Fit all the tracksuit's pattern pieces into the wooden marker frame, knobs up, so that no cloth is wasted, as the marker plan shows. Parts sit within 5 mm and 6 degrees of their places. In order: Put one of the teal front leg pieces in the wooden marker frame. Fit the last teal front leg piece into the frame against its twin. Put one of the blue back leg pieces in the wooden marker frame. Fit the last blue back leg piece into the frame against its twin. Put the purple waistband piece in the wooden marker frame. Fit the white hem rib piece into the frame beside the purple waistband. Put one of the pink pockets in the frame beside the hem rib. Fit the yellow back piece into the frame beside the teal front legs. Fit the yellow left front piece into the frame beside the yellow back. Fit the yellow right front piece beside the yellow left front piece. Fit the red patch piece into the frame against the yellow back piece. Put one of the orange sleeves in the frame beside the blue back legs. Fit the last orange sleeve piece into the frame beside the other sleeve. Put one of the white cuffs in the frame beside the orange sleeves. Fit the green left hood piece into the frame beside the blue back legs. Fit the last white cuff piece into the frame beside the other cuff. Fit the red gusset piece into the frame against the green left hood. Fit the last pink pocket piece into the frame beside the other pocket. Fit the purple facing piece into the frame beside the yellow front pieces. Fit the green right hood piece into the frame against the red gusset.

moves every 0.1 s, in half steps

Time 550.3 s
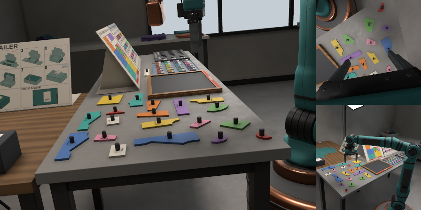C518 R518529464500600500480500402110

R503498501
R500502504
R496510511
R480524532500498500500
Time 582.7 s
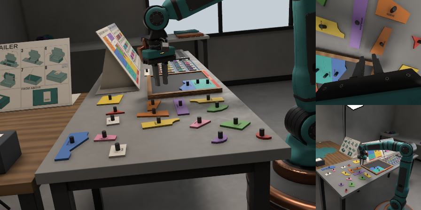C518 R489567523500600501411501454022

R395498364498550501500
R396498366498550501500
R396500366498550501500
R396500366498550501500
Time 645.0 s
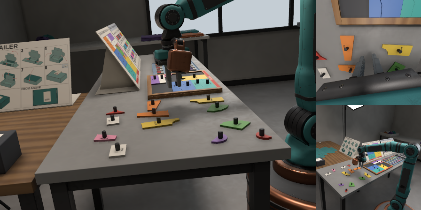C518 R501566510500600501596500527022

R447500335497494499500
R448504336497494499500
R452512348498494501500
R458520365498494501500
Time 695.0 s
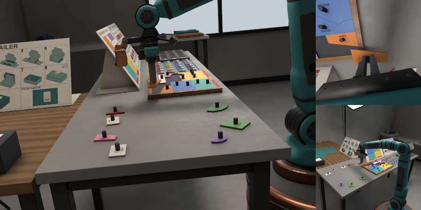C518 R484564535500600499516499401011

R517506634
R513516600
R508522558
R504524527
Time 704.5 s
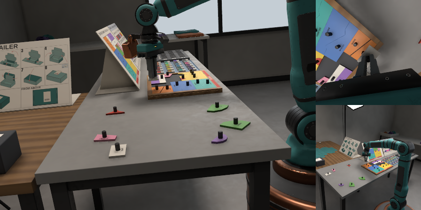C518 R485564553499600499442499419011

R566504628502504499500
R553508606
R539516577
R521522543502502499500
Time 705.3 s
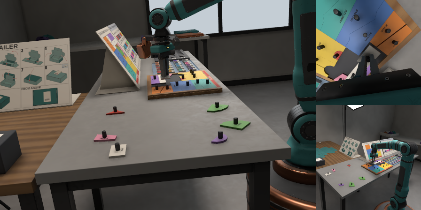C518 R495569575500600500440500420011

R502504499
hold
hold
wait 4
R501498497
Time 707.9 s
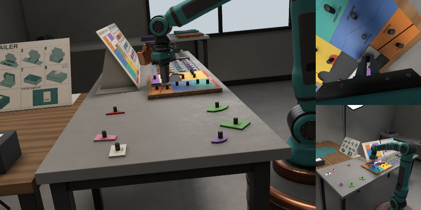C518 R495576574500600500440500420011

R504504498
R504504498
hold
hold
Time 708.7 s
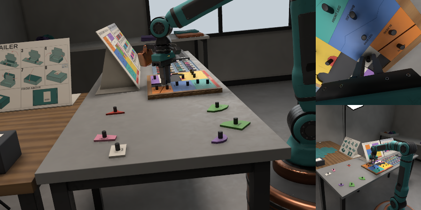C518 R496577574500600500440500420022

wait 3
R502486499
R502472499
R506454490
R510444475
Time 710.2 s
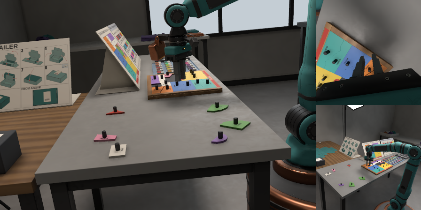C518 R511566534500600501438501421022

R560500343497504499500
R559500341
R561500340
R562498342497502499500
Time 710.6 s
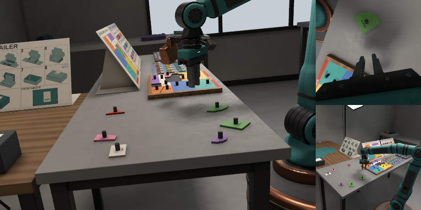C518 R521567507500600501437501423022

R562498342
R562498342497504499500
R561500340
R560500343497504499500
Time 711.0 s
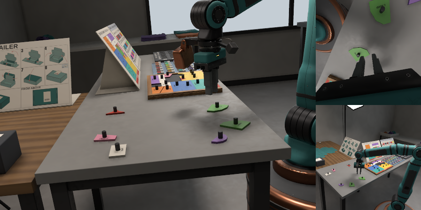C518 R531567480500600501435501424022

R556500353
R550502369
R537502402
R526502434497502499500
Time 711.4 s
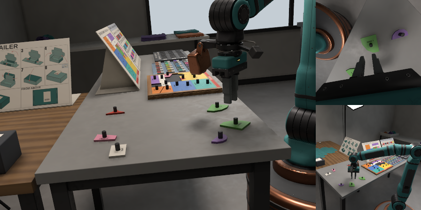C518 R540567457500600501435501424022

R513500467
R506500486
R503498496498500501500
hold
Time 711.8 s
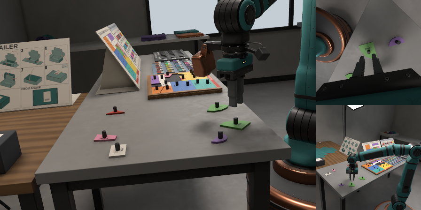C518 R541568453500600500434500425022

R503498501
hold
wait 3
R502496504
hold
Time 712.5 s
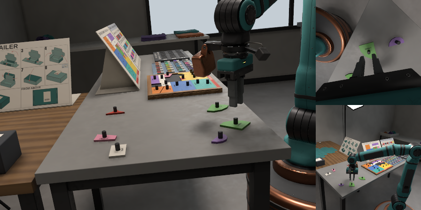C518 R541568453500600500434500425022

hold
hold
R501512502
R501528502
R501544502
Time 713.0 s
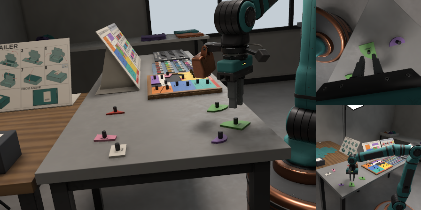C518 R541570453500600500434500425022

R501550502
R501548502
R501542502
R503530501
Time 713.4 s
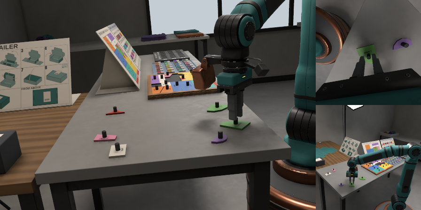C518 R541578453500600500434500425022

R503518501
hold
hold
hold
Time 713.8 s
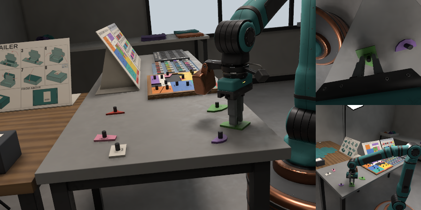C518 R541581453500600500434500425022

R501498502500500500478
hold
hold
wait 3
R503478501
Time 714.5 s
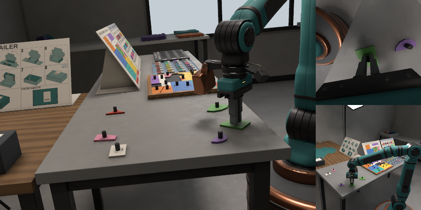C518 R541581453500600500434500425011

R502456504
R498428519500498500500
R492414539500494500500
R482422578500488500500
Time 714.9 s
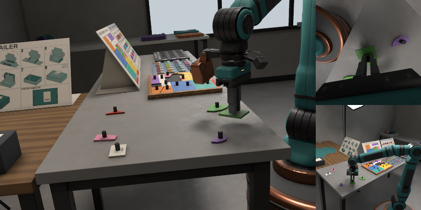C518 R540571456500600500435500424011

R474442612500482500500
R466468643500478500500
R463486658500476500500
R460494666503476501500
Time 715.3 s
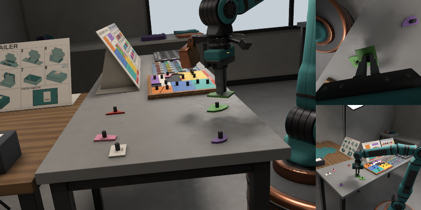C518 R535564477501600499445499417011

R460498670503474501500
R458498671504474503500
R458498671503474501500
R458498671503474501500
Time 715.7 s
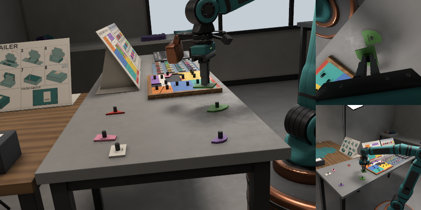C518 R527563506500600499458499409011

R460500670503474501500
R460500670503474501500
R460500670503474501500
R458500671503474501500
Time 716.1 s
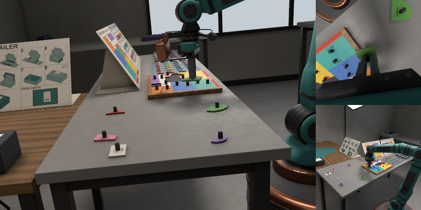C518 R519564535501600499472499404011

R458500671503474501500
R458500671503474501500
R459498668503476501500
R461500663503476501500
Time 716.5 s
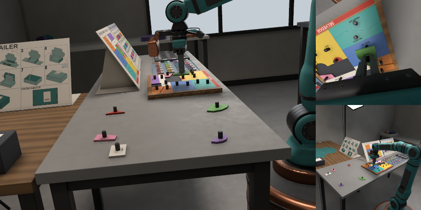C518 R512564564500600499487499401011

R463504653503478501500
R470512623503482501500
R479518590503486501500
R489522552
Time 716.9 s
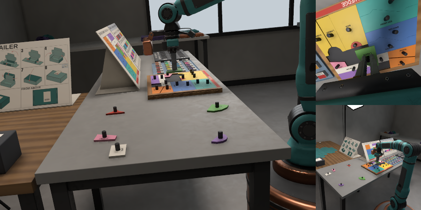C518 R506565586500600499499499400011

R494524525
R499522507
R500516500
R502510499
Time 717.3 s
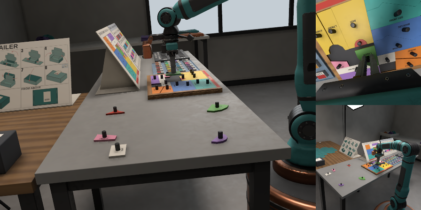C518 R505569589500600500500500400011

hold
R502502499
hold
hold
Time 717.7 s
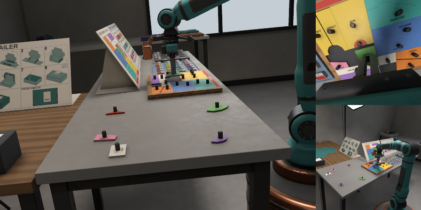C518 R505570589500600500500500400011

hold
hold
hold
R501498497
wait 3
R501504497500500500505
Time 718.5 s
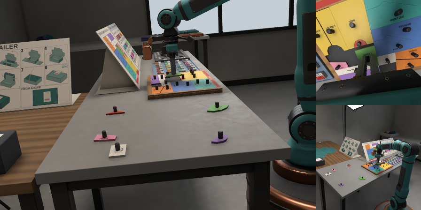C518 R505570589500600500500500400011

R501510497
R501516497
R502516499
R502514499
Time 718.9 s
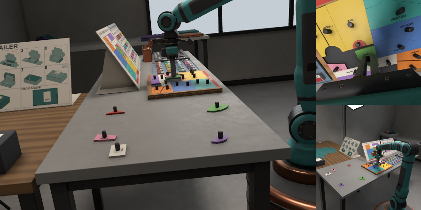C518 R505573589500600500500500400011

R502508499
hold
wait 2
R502500499
R503504501
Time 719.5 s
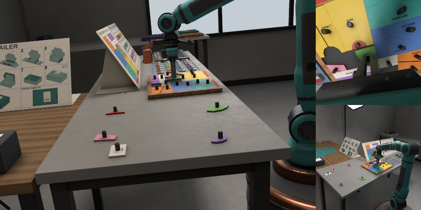C518 R505574589500600500500500400011

R503508501
R502510499
R502510499
R503508496
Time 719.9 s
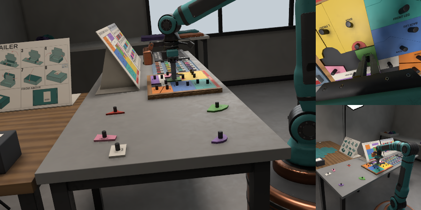C518 R505576589500600500500500400011

R504506498
hold
hold
R502500499
hold
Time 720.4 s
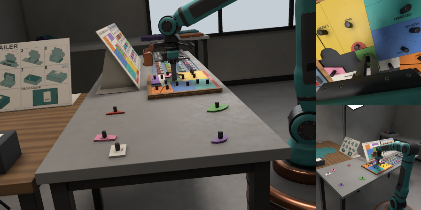C518 R505577589500600500500500400011

hold
R502500499500500500511
hold
R502498499
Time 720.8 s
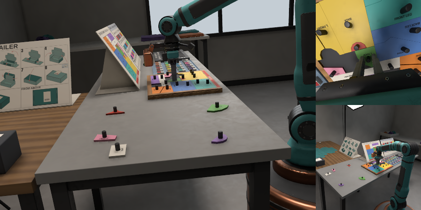C518 R505577589500600500500500400022

hold
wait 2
R502486499
R501472497
R499452489500498500500
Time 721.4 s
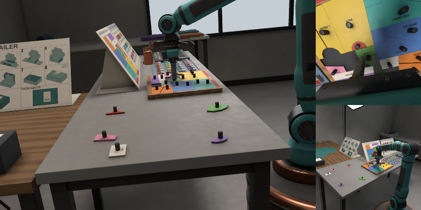C518 R505575588500600500500500400022

R495444476500496500500
R487450444500492500500
R477462411500486500500
R468478378500482500500
